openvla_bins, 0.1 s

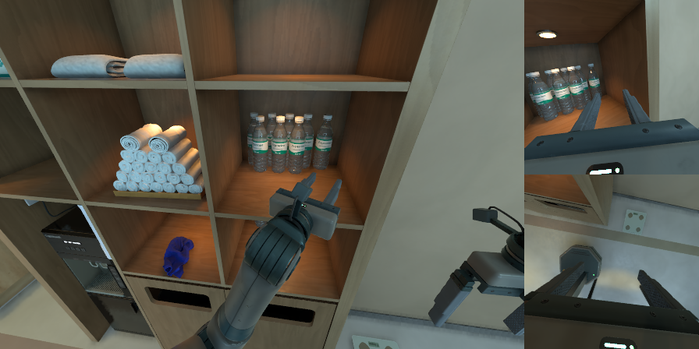R 414 285 382, 0 88 48, 99 5 -9, 128. L 157 18 495, 55 -40 74, 84 27 -48, 53. Base. Head 6 29. Camera 1639, 0 -88 -48

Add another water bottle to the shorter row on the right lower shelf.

128 128 128 128 128 128 255 125 113 140 128 124 125 105 128 128 128 128 128
